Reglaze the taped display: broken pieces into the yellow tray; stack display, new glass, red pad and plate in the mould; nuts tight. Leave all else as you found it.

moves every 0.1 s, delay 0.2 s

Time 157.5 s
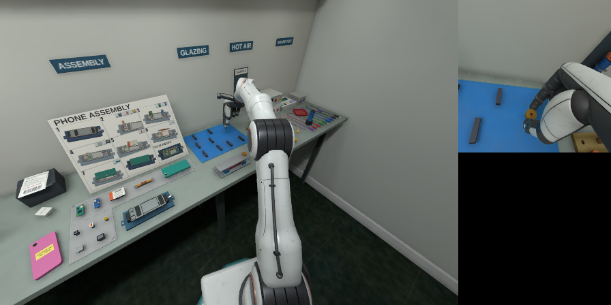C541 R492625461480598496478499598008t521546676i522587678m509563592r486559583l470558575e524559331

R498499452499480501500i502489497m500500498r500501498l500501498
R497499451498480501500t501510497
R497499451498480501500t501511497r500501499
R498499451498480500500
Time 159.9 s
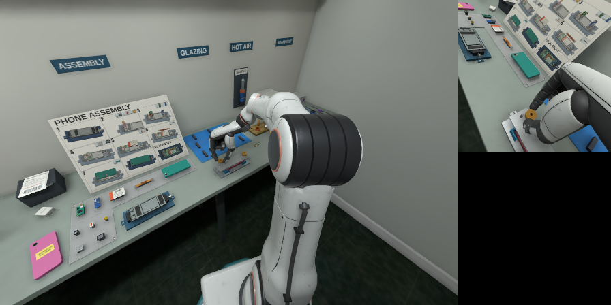C541 R490627386493598480406500534009t521545676i522587679m510563593r486559583l469558575e529538294

R498501494
R499500494
R499500495499501500500
R499501496
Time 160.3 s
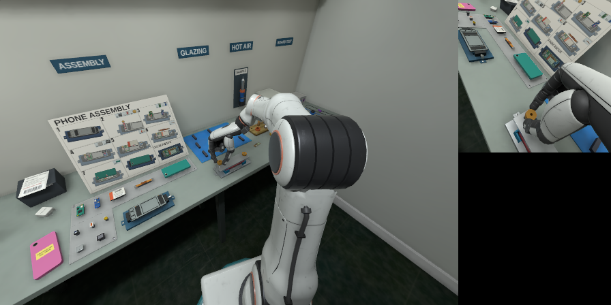C541 R489628384493598480406500534009t521545676i522587679m510563593r486559583l469558575e529537293

R499503497500500500500
R500503498
R500504499
R501504500
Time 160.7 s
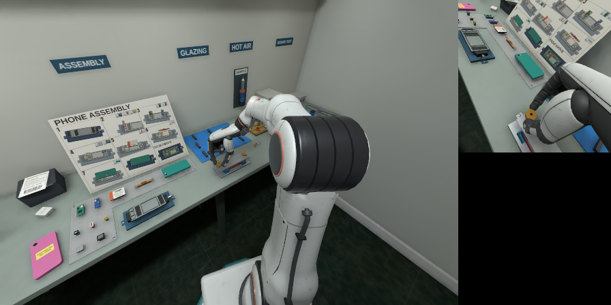C541 R489629383493598480406500534009t521545676i522587679m510563593r486559583l469558575e528537292

R501504500
R501504499
R500505499
R500506499t500506498i501494498
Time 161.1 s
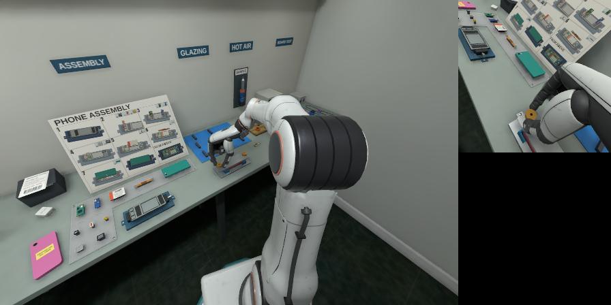C541 R489631383493598480406500534009t521545676i522587678m510563593r486559583l469558575e528537292

R500498499t500507498i501493498r500501499
Rm500500498r500501498l500501499
Rr500501497l500501498
Rm500500497l500501498
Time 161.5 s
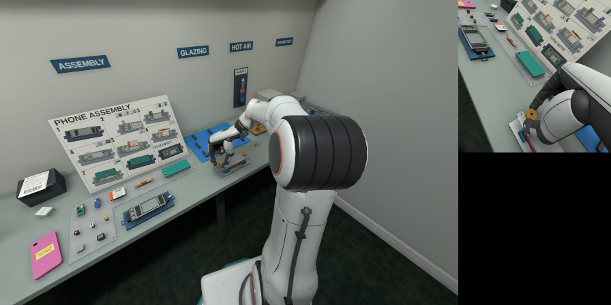C541 R489631383493598480406500534009t520545676i522587678m510563593r486560583l469558575e528537292

hold
hold
R501499499t501509498i502492498r499501499
R501500499m499501499
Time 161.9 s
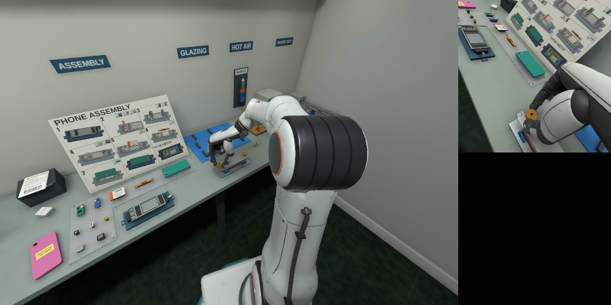C541 R489631383493598480406500534009t520545676i522587678m510563590r486560580l469559573e528537292

R501502500t501506499i501495499m499501500
R500503500t500505499m500500502r500499501l501500501
R500503499m500499503r500499502l501499502
Rt500506499m500499503
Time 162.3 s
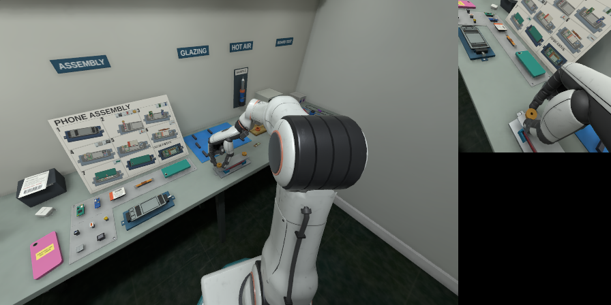C541 R489631383493598480406500534009t521546676i523587678m509564589r485561580l469559573e528537292

R500499500t500507498i500493498m500500501
R500499499t501508498m500501499r500501499l500501499
Rm500501498r500501498
Rl500501498
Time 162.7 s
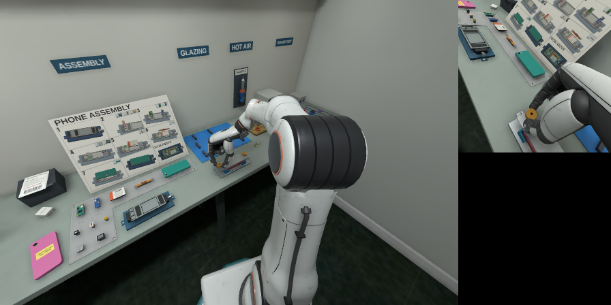C541 R489631383493598480406500534008t521545676i522587678m509563592r485560582l469558575e528537293

Rm500500499r500501498
hold
Rt500505499i501495499m500500499
R501501499500505500500m500500501r500499501l501499501
R501501499500512500500m500499502r500499502l501499502
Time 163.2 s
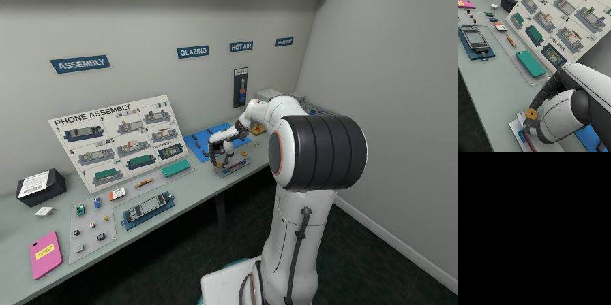C541 R488631383493598480406500534008t521546676i522587678m509564590r486561580l468559572e528537292

R502500499500516500500t501506498i501494498m500499503r500499502
R502501499500518500500t501508498i501493498m500500501
R501501498501520499500i501492498m500501499r500501499l501501499
R501500498501521499500t501509498i501491497m500501498
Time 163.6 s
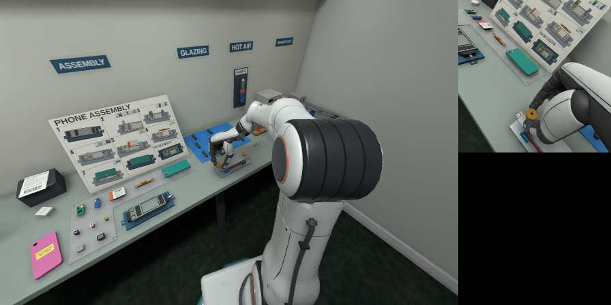C541 R489632383489597481414500551008t521546676i522587678m509563592r486560582l469558574e529536288

R501500498501520500500t501510498i501490497r499501498
R501500498501519500500t501511497i501489497m500500499l500500499
R500498499501513499500
R500496499500506499500m500500499
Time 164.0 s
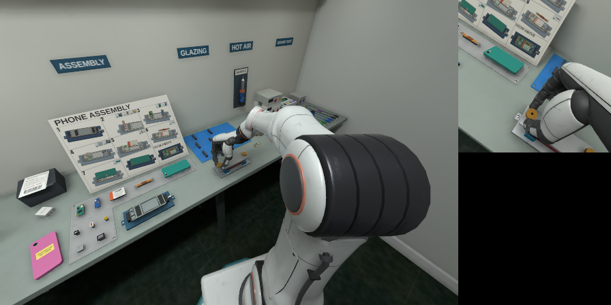C541 R489632383484598485433500574008t520546676i522586678m510564590r486561580l469559573e529534277

R500496500t502511497
R500496500501500500500t502509498i502490497
Rt502511498i502489497
Rt502511497
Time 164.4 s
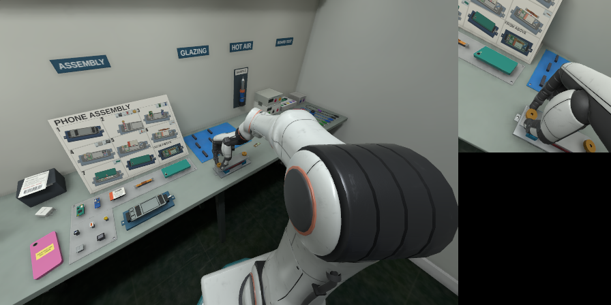C541 R489631383483598486440501580008t520546676i522587678m510564589r485561580l469559572e529534272

Rt502510497i501491497
R502498498t501504499i501496499
R503498496t500499500i500501500
R504498495t500498500
R505500495t500497500i500500499
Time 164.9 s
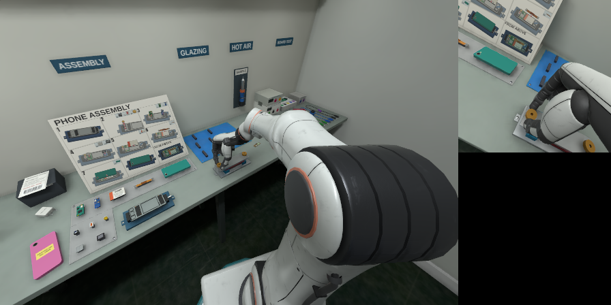C541 R489631383483598487440500580008t520546676i522588678m510564589r485561580l469559572e529534271

R505501494t500496500i500499499
R505501494t500495500i500500499m500500501r500500501l500500501
R505501494t501490500i500504498m500500503r500498506l500500504
R506502494t501491500i500503498m500497510r500498505l500499505
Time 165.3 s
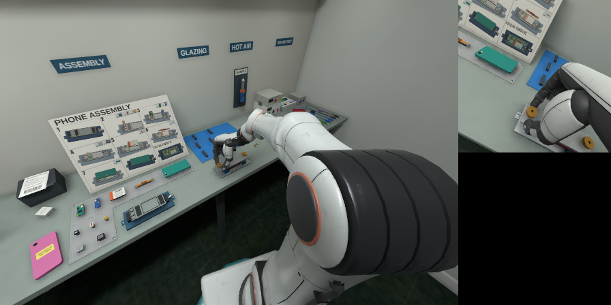C541 R490631381483598488440500580015t520543676i522595679m510564589r485561580l469559572e529534270

R507501497i500501498m499497511r501496506l502497508
R507500499m499499510r501497505l501498505
R507501500t501499500i501495499m499501507r500498505
R507501501i501494499m500500503r500500503l500500502
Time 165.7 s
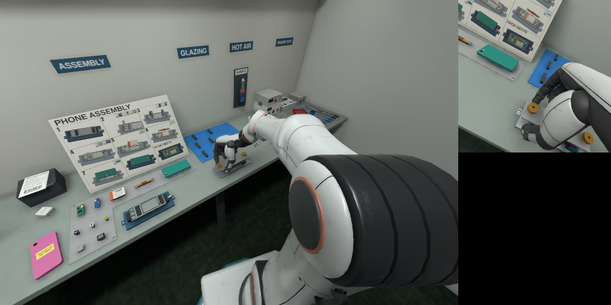C541 R492631380483598488440500580028t521534676i521605678m509561598r486558586l469558578e529534268

R507500501i501492499m500500502r500500503l501500502
R507500499i500491499r500500503l501500502
R506500497m500501501r500501502l501500502
R506500496i501492500r500501502l500499501
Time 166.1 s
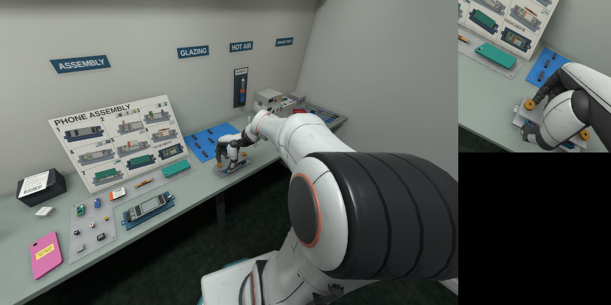C541 R495631381483598487440500580028t521533676i521604677m509561604r486556591l469556582e529534269

R506501496i501491500l500499501
R505501495
R504501494
R503501493
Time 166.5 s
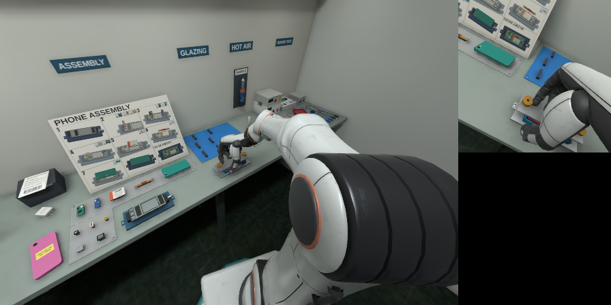C541 R497631380483598488440500580027t521533676i521600678m509562605r486557594l469556584e529534268

R502501493
R501500493i501500500
R500500494
R499500494i500502500
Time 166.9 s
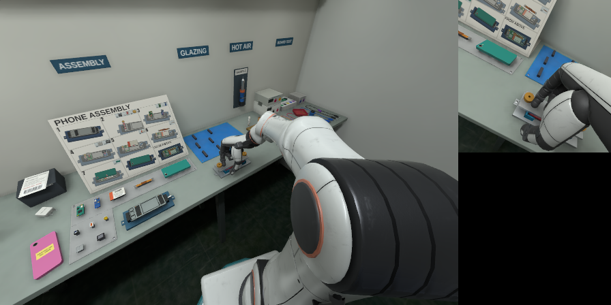C541 R498631378483598488440500580024t521533676i522595678m509562605r486557594l469555584e529534266

R498500493
R497500493i500504500
R496500494i500505501
R495500495i500506501
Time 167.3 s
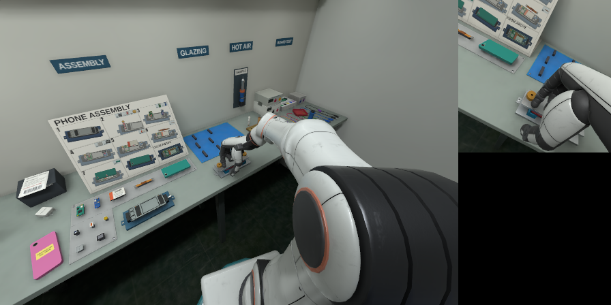C541 R499631375483598488440500580024t521533676i522595677m509562605r486557594l469555584e528534264

R495500496i500507501
R494500496i499509501
R494500497i499510502
R494500498i499511502
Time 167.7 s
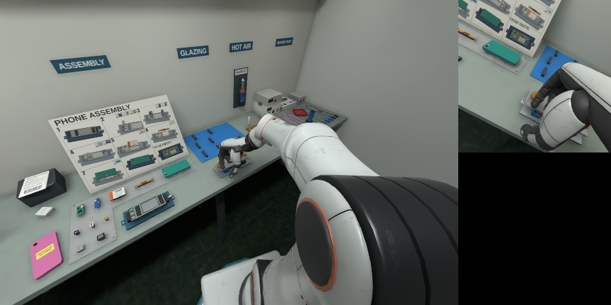C541 R497631373483598487440500580024t521533676i522594677m509562605r486557594l469555584e528534262

R494501500i499512502
R493501501i498513502
R493501502i498514502
R494501502i497514501
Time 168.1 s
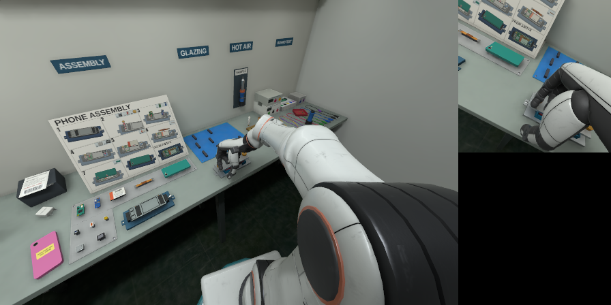C541 R495631372483598487440500580024t521533676i523595677m509562605r486557594l469555584e528534261

R496501504i497514501
R497501506i497514501
R497501507
R498501507i497509500
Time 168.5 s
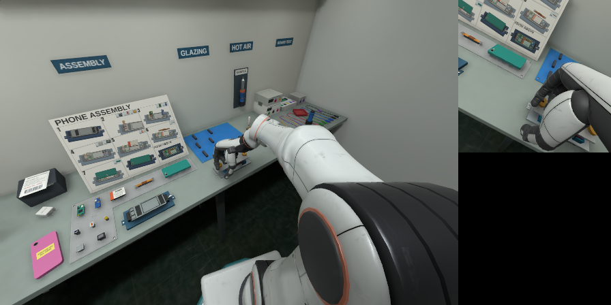C541 R492631372483598487439500579026t521533676i522599678m509562605r486557594l469555584e529534261

R498501506i498501499
R500500506i499497499
R501500506i499495500
R501500506i500494500
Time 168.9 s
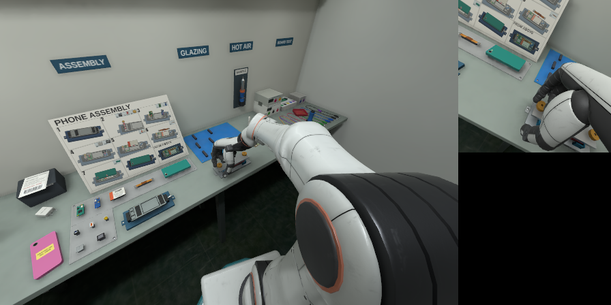C541 R490631374483598487439500579033t521533676i520611679m509562605r486557594l469555584e529534263

R501500506i500492500
R502500505i500491499
R504500504i500491499
R505500504i501491499
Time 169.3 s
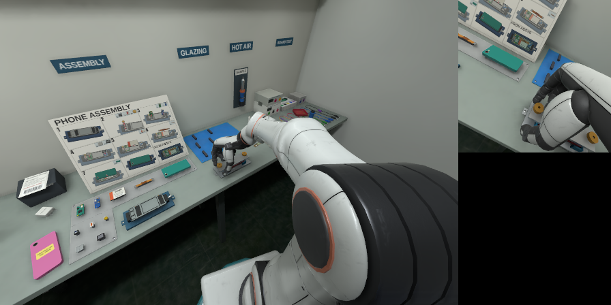C541 R490631377483598487439500580031t522533676i520607679m509562605r486557594l469555584e529534266

R506499505i501490499
R506499504i501489498
R507500502
R507500501i501489498
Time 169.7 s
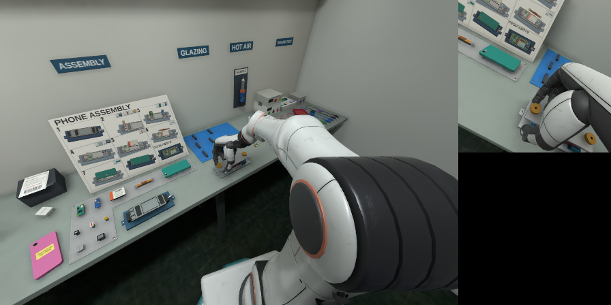C541 R491631379483598487439500580030t521533676i521605679m509562605r486557594l469555584e529534268

R507500500i501488498
R507499500i501487498
R507499499i501487498
R507500497i502487498
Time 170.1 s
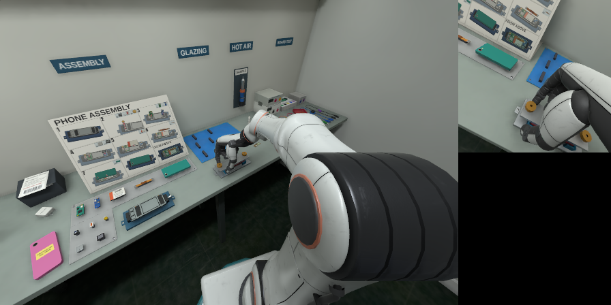C541 R493631380483598487440500580029t521533676i521604678m509562605r486557594l469555584e529534269

R506499496i502488498
R505499496
R504499495
R503499494i501495499
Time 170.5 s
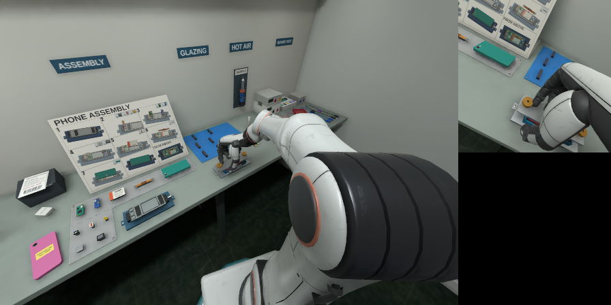C541 R496631380483598488440500580026t521533676i521598678m509562605r486557594l469555584e529534269

R503499494i501499500
R503500494i500502501
R503500494i500504501
R501500494i499505501
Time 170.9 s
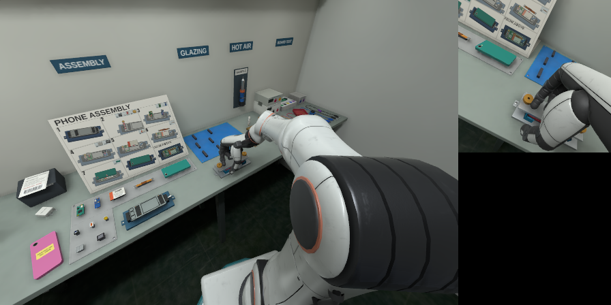C541 R498631379483598487440500580023t521533676i522591676m509562605r486557594l469555584e529534267

R499500494i499505501
R498500494i499505501
R498500494i500505501
R497500494i500506501
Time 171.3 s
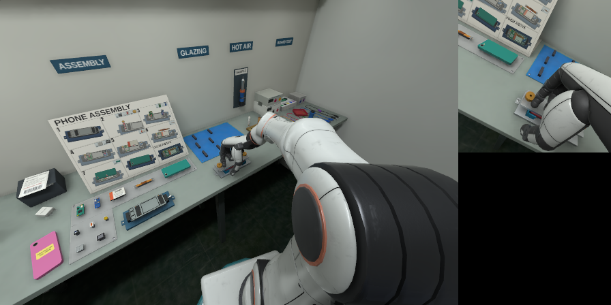C541 R499631376483598488440500580025t521533676i522595677m509562605r486557594l469555584e529534265

R496500494i500507501
R495500495
R494500496i499508501
R493500496i499509501
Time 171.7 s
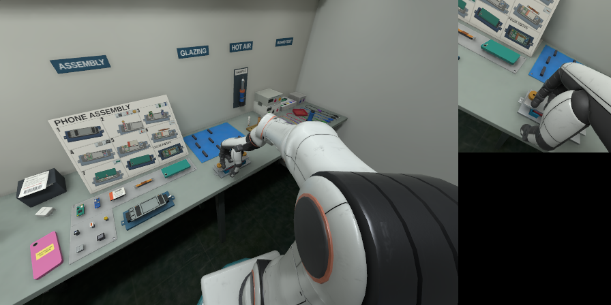C541 R498631374483598488440500580025t521533676i522596678m509562605r486557594l469555584e528534263

R493500497i499511501
R494500499i499512501
R494500500i499512501
R493500501i498513501
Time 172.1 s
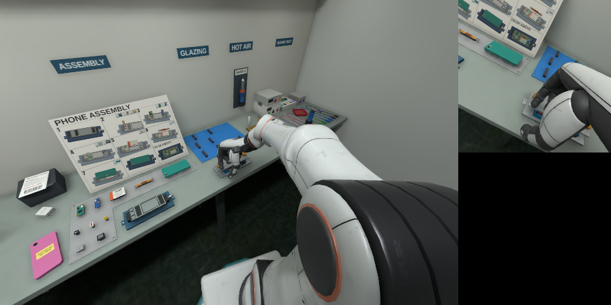C541 R496631372483598487440500580025t521533676i522595678m509562605r486557594l469555584e528534261

R493500502i498514501
R494500503
R495500505i498514502
R497501506i497513501
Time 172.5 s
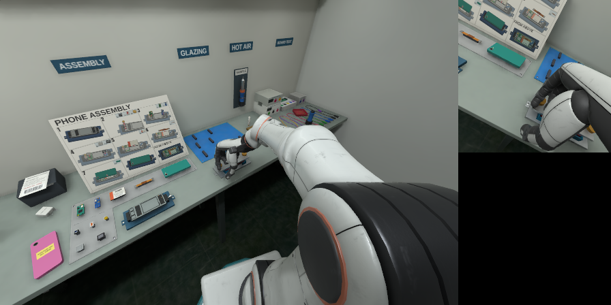C541 R493631372483598487439500580025t521533676i522597677m509562605r486557594l469555584e529534261

R498501507i497510501
R498500507i497505500
R499500506i498499500
R500500506i499496500
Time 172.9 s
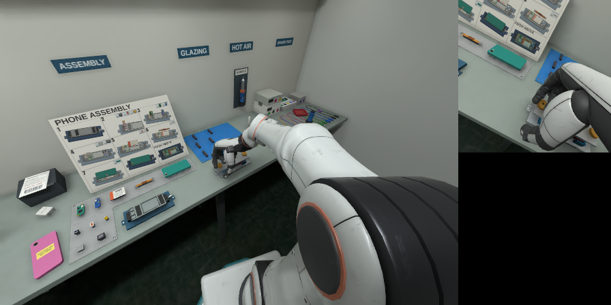C541 R491631373483598487439500579032t521533676i521610679m509562605r486557594l469555584e529534262

R501500506i499494500
R501500507i500493499
R501500506i500492499
R503500506i500491499
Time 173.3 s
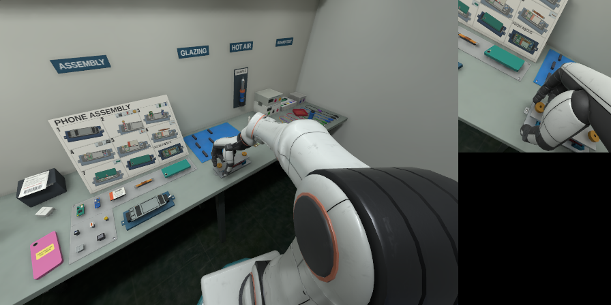C541 R490631375483598487439500579032t522533676i520609679m509562605r486557594l469555584e529534265

R505500505i500491499
R506499505i500490499
R506499505i500489499
R506500504i501489498
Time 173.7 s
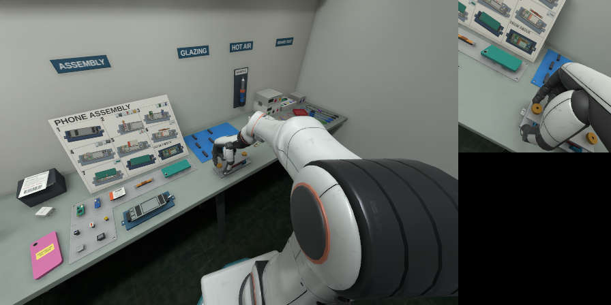C541 R491631378483598487439500579030t522533676i520606679m509562605r486557594l469555584e529534267

R506500502i501488498
R507500501i501488498
R508499500i501487498
R507499500i502486498
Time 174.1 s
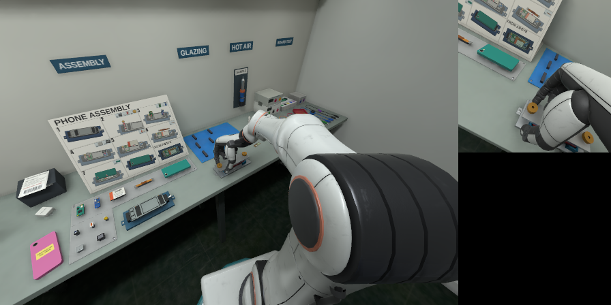C541 R492631380483598487440500580029t521533676i520604678m509562605r486557594l469555584e529534269

R506499499
R506500497i502487498
R506499496i502488498
R505499496
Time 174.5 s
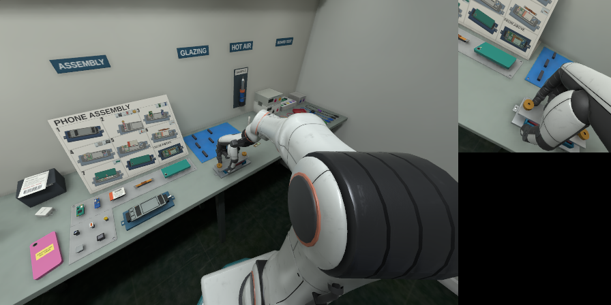C541 R495631381483598487440500580028t521533676i520601678m509562605r486557594l469555584e529534269

R504499495
R503499495i502495499
R503499494i501498499
R503500494i500501500
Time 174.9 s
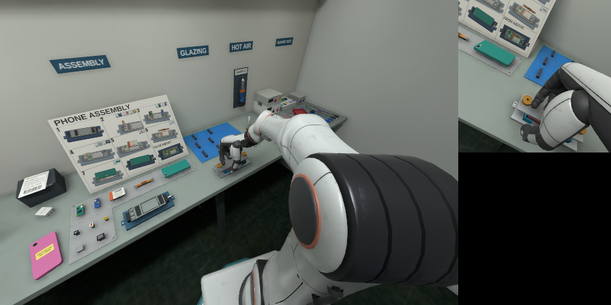C541 R497631380483598487440500580023t521533676i522593677m509562605r486557594l469555584e529534268

R502500494i500504501
R501499495i499507501
R500499494i499508501
R499500494i499508501
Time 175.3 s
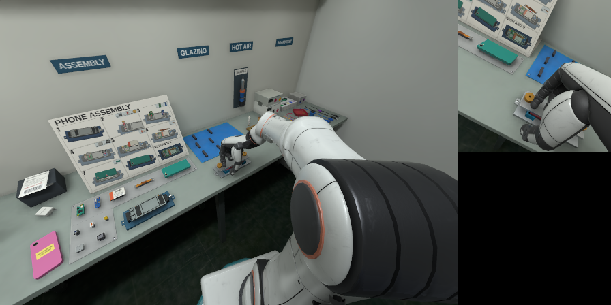C541 R499631377483598487440500580023t521533676i523592677m509562605r486557594l469555584e529534266

R498500494i499507501
R497500494
R495500494i500506501
R494500495i500507502
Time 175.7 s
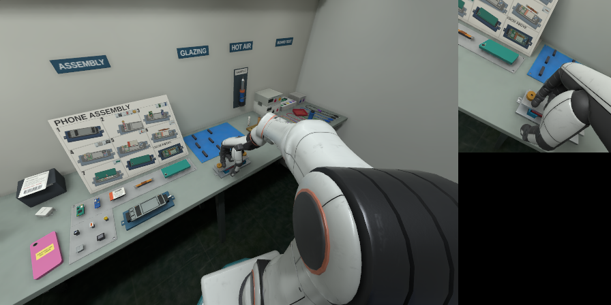C541 R499631375483598488440500580026t521533676i521597677m509562605r486557594l469555584e528534264

R493500496
R494500497i499509502
R494500497i499510501
R494500499i499511501
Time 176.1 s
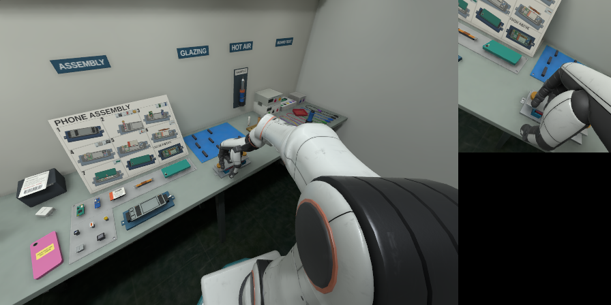C541 R497631373483598487440500580025t521533676i522596678m509562605r486557594l469555584e528534262

R493500501i499511501
R493500502i498512501
R493500502
R494500503i498514501
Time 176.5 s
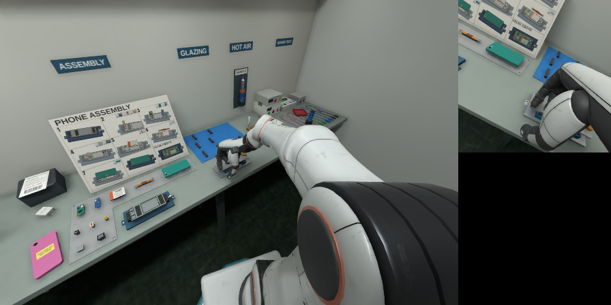C541 R495631372483598487440500580025t521533676i522596678m509562605r486557594l469555584e529534261

R496500505i497514501
R497500507
R497500507
R498500507
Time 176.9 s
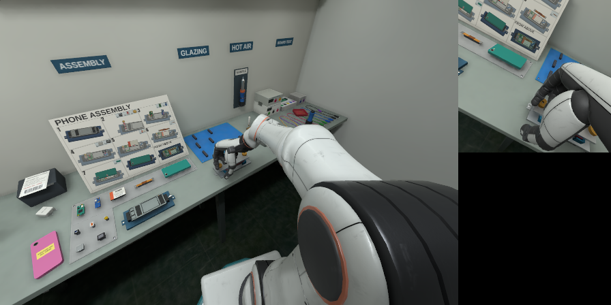C541 R492631372483598487439500579028t521533676i522601678m509562605r486557594l469555584e529534261

R499500506i498501500
R501500507i499498500
R501500507i499495500
R501500506i500493500
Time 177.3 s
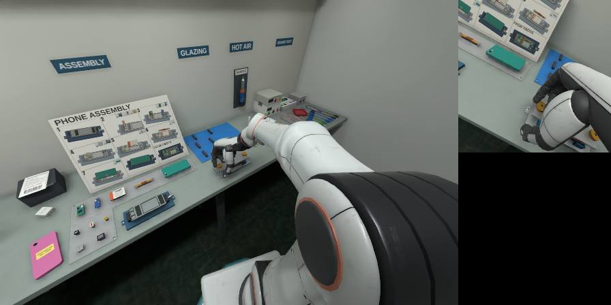C541 R490631374483598487439500579032t521533676i520610679m509562605r486557594l469555584e529534263

R502500505i500492499
R503500505i500492499
R504500505i500491499
R506499505i500491499
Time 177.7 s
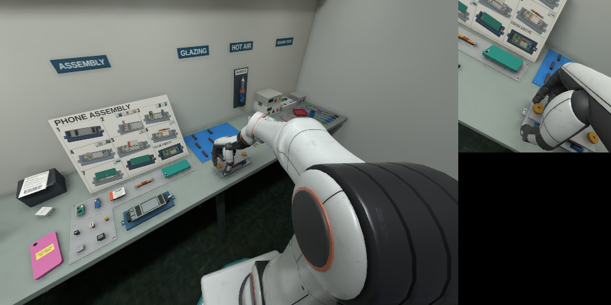C541 R490631377483598487439500579031t522533676i520607679m509562605r486557594l469555584e529534266

R506499505i501490498
R504500504i501489498
R501500504i501488498
R499499504i501489498
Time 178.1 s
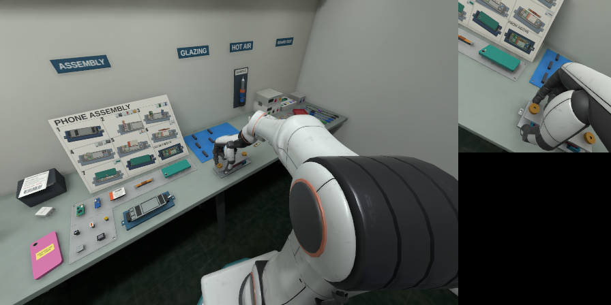C541 R491631379483598487439500580030t521533676i520605679m509562605r486557594l469555584e529534268

R497499504i501490498
R497498504i501492499
R498498503
Ri500497500
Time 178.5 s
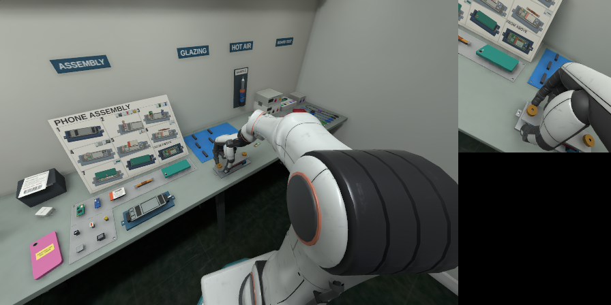C541 R491631381483598487440500580026t521533676i521598677m509562605r486557594l469555584e529534270

hold
Ri499500500
Ri499501500
R500500500t500504501i500502501
R499501502i500503501
R497501503t500505500
